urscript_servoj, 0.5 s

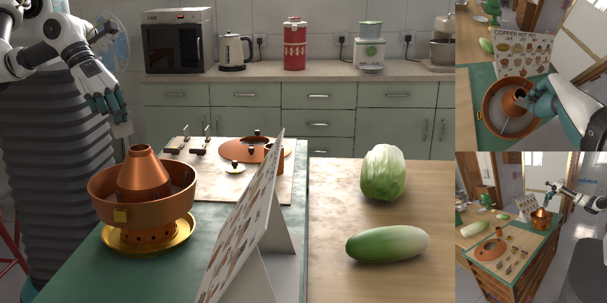R joints 23 55 85 40 -75 46, 506 -589 289, 16 20 -97, 70 -71 -3, 0, tips 14 39 124, 23 51 125, 5 53 124, -10 43 56, -22 41 51. Torso joints 444. Base. Camera 928 -1491 567, -18 92 -36, 98 18 -4
servoj([0.4077, 0.9681, 1.4887, 0.7012, -1.3093, 0.7959])
rq_move(255)
set_thumb([0.014, 0.039, 0.124])
set_index([0.023, 0.051, 0.125])
set_middle([0.005, 0.053, 0.124])
set_ring([-0.010, 0.043, 0.056])
set_little([-0.022, 0.041, 0.051])
set_torso([0.444])
set_base([0.000, 0.000, 0.0000])

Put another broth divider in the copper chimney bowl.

servoj([0.3364, 1.0227, 1.2185, 0.8156, -1.0179, 0.7010])
set_thumb([0.017, 0.055, 0.118])
set_index([0.020, 0.041, 0.121])
set_middle([0.005, 0.048, 0.121])
set_ring([-0.010, 0.044, 0.055])
set_little([-0.021, 0.041, 0.051])
set_base([0.000, 0.000, -0.0001])
